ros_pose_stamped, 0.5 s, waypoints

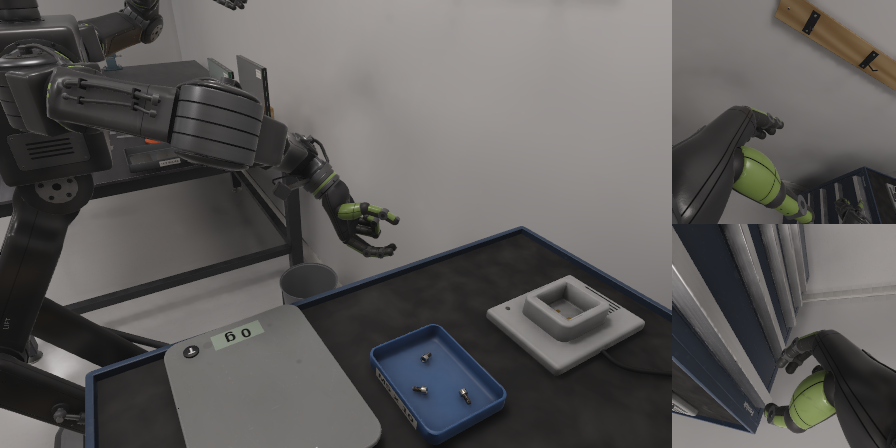R 508 -427 151, 64 -76 -7, -4 6 -100, 46, tips 15 16 124, 24 77 125, 7 77 125, -10 41 66, -21 39 60. L 396 97 524, 25 -84 -48, -91 -37 17, 96, tips 15 12 123, 21 -106 124, 4 -106 125, -13 -107 122, -28 -104 102. Camera 139 -955 553, 38 77 -51, 89 -45 -1
right_pose: {position: {x: 0.5080, y: -0.4274, z: 0.1510}, orientation: {x: -0.248, y: 0.688, z: -0.640, w: 0.235}}
right_gripper: {position: 0.0459}
right_thumb: {thumb_x: 0.0150, thumb_y: 0.0162, thumb_z: 0.1244}
right_index: {index_x: 0.0238, index_y: 0.0768, index_z: 0.1254}
right_middle: {middle_x: 0.0065, middle_y: 0.0774, middle_z: 0.1254}
right_ring: {ring_x: -0.0101, ring_y: 0.0405, ring_z: 0.0659}
right_little: {little_x: -0.0213, little_y: 0.0392, little_z: 0.0597}
left_pose: {position: {x: 0.3959, y: 0.0970, z: 0.5242}, orientation: {x: 0.736, y: -0.446, z: 0.377, w: 0.341}}
left_gripper: {position: 0.0960}
left_thumb: {thumb_x: 0.0150, thumb_y: 0.0120, thumb_z: 0.1231}
left_index: {index_x: 0.0211, index_y: -0.1056, index_z: 0.1242}
left_middle: {middle_x: 0.0040, middle_y: -0.1062, middle_z: 0.1253}
left_ring: {ring_x: -0.0126, ring_y: -0.1069, ring_z: 0.1215}
left_little: {little_x: -0.0282, little_y: -0.1044, little_z: 0.1022}

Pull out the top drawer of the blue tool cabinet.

right_pose: {position: {x: 0.5412, y: -0.4784, z: 0.1252}, orientation: {x: -0.248, y: 0.688, z: -0.640, w: 0.235}}
right_gripper: {position: 0.0362}
right_thumb: {thumb_x: 0.0150, thumb_y: 0.0246, thumb_z: 0.1234}
right_index: {index_x: 0.0238, index_y: 0.0716, index_z: 0.1244}
right_middle: {middle_x: 0.0065, middle_y: 0.0721, middle_z: 0.1244}
right_ring: {ring_x: -0.0102, ring_y: 0.0407, ring_z: 0.0658}
right_little: {little_x: -0.0213, little_y: 0.0393, little_z: 0.0585}
left_pose: {position: {x: 0.3961, y: 0.0968, z: 0.5240}, orientation: {x: 0.736, y: -0.446, z: 0.377, w: 0.341}}
